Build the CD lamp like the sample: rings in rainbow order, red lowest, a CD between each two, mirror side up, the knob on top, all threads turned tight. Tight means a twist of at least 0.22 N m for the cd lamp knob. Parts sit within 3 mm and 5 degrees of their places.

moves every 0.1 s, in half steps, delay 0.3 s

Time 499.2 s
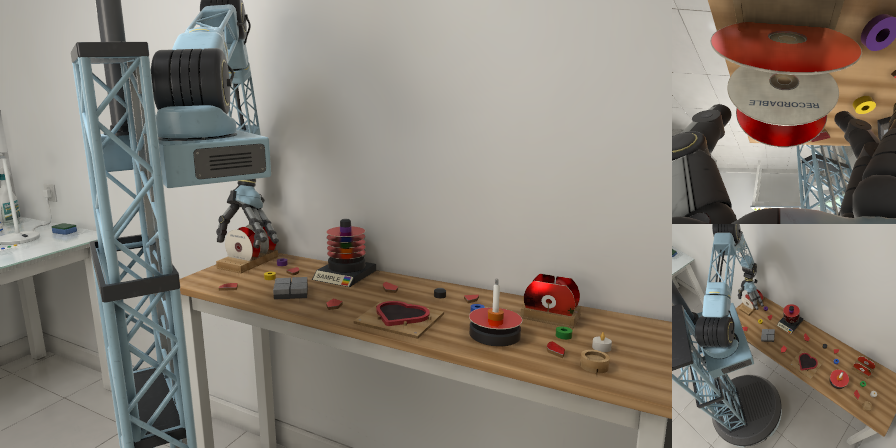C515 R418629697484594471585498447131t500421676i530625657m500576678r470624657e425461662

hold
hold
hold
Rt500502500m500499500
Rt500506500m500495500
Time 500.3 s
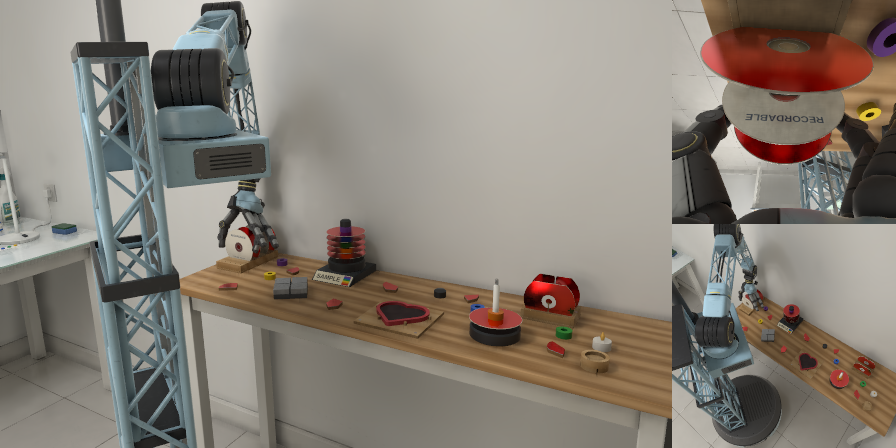C515 R418632697484595472585498447118t500429676i530625657m500570678r470624657e425464663

Rt500503500m500495500r500496503
hold
Rt500503500i500497502r500498502
R502498500i500497502r500496503
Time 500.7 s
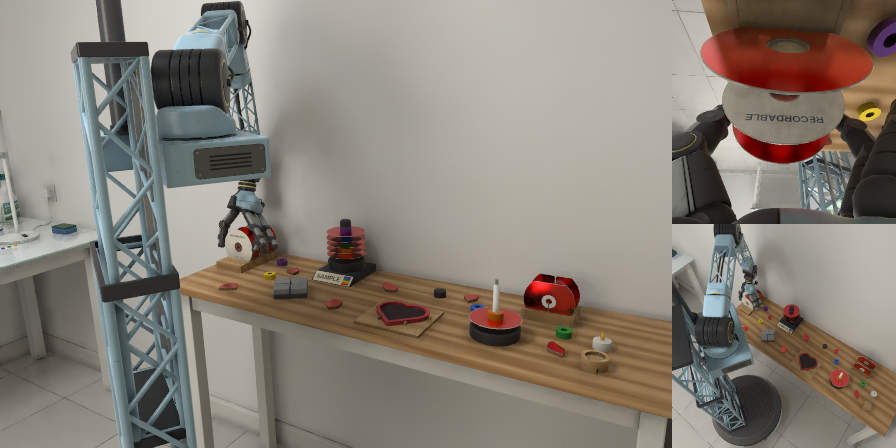C515 R418632697484595472585498447118t500426676i530622660m500568678r470623659e425464663

R500488500m500496501
R500476500r500498501
R500466500r500499501
R500464500
R502460498
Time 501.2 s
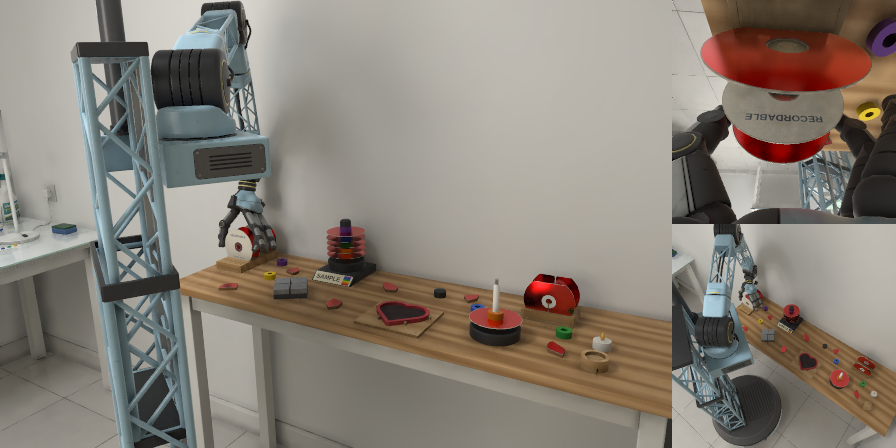C515 R418632697484595472585498447117t500427676i530616664m500567678r470617664e425464663

R505456495
R516464487
R530478476500502500500
R551486457502504500500
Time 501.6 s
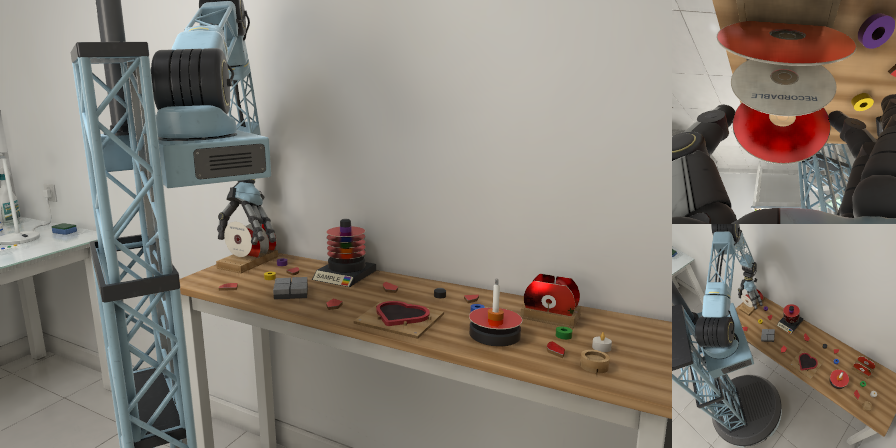C515 R418625697484595472585498447117t500427676i530616664m500567678r470616664e425457661

R567486444504506497500
R578486432507510495500
R583488427511514492500
R587490426514518489500
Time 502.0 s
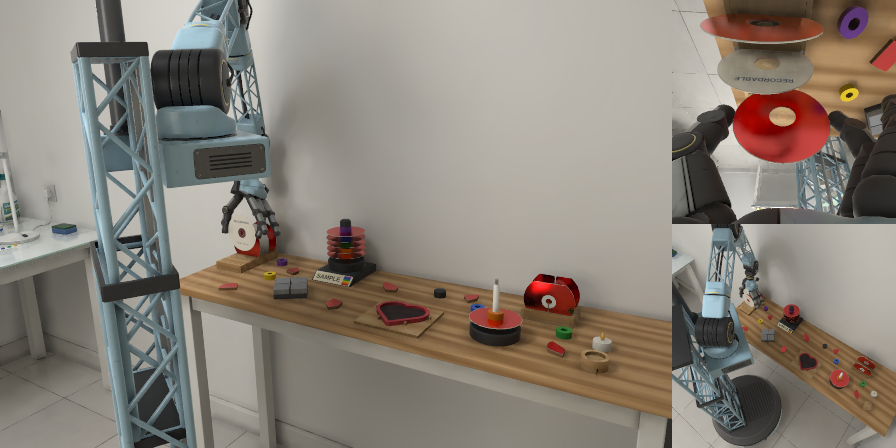C515 R424619692484595473584499446117t500427676i530616664m500567678r470616665e429450658

R587490426516522487500
R583490427517524482500
R580492429519526480500
R576492430518528478500
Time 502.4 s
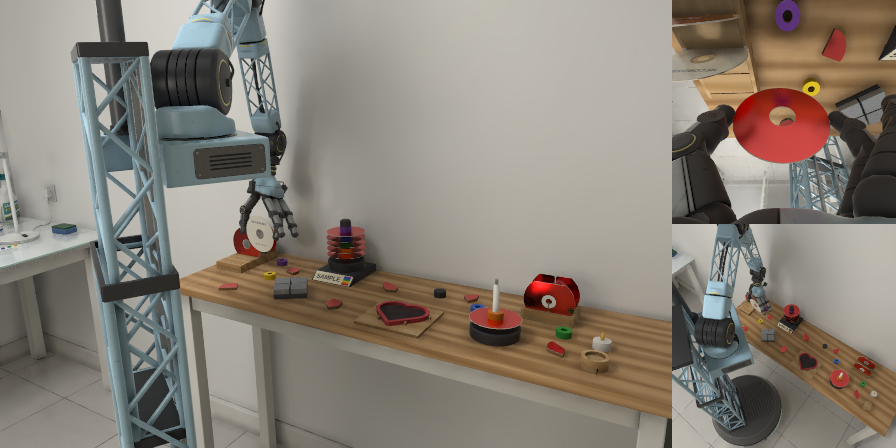C515 R441617678487597482578499438117t500427676i530616664m500567678r470616665e439440652

R576492432516528478500
R576494432516528478500
R575494434516528477500
R574494432513528475500e532496488
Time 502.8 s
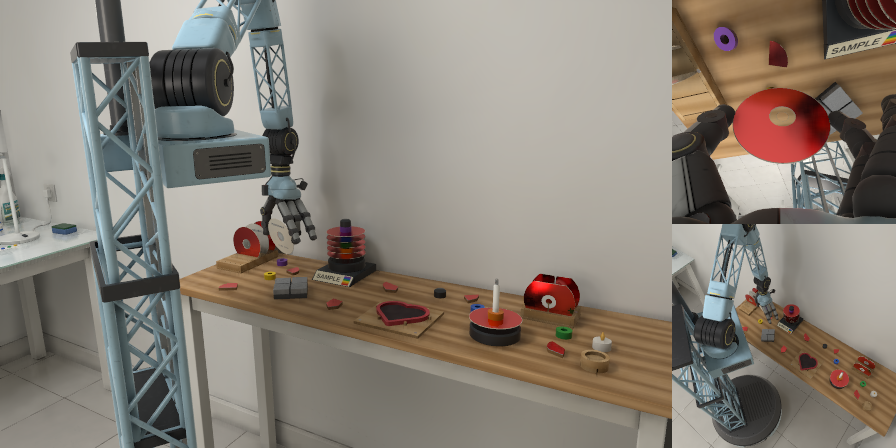C515 R458615663498600496565499424117t500427676i530616664m500567678r470616665e449432645

R574494432511528475500e526502495
R574496432511528475500e522510500
R577498434509528474500
R575498434509528474500
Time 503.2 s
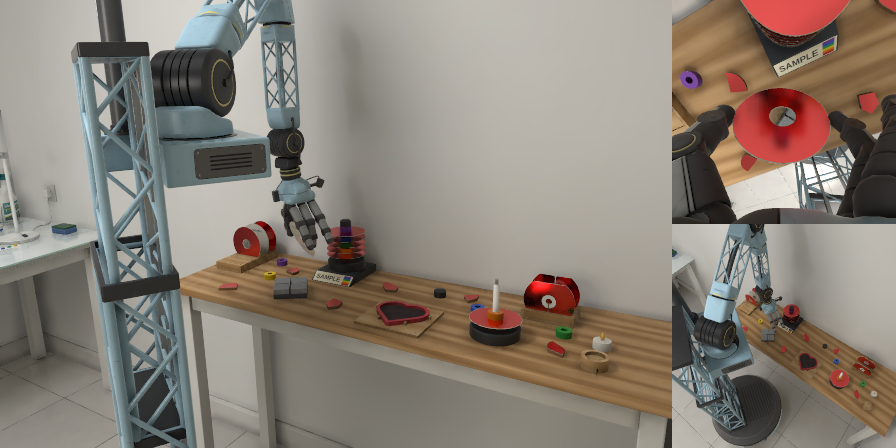C515 R474613650514599507548499412117t500427676i530616664m500567678r470616665e459429641

R573496437507528472500
R575496434505528473500
R575498436504528471500e507538525
R575498436504528471500e505544527
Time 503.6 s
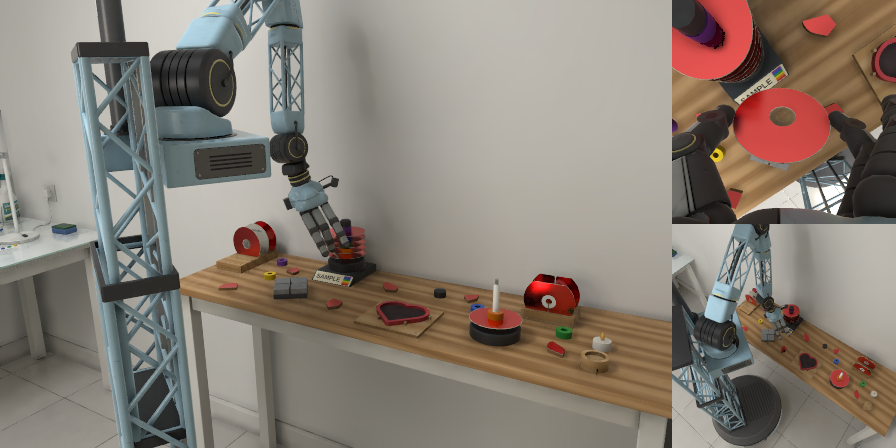C515 R488613637530595509532499405117t500427676i530616664m500567678r470616665e465432641

R575498436502528471500e504548530
R576498438501528471500e503550528
R576500438499528472500e502554530
R576500438497528472500e501556528
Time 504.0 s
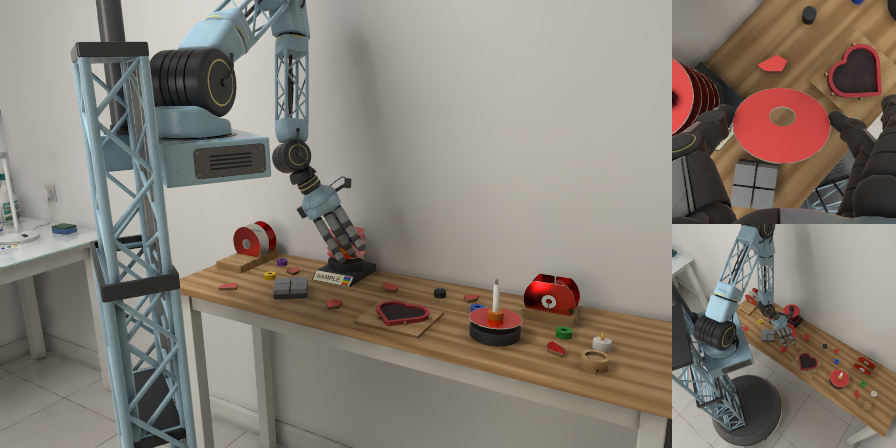C515 R506611622551586505510500400117t500427676i530616664m500567678r470616665e469439644

R576500438496528470500e502560530
R578500438494528471500e503564528
R578500440494528471500e507566525
R578500440493528473500e507564523
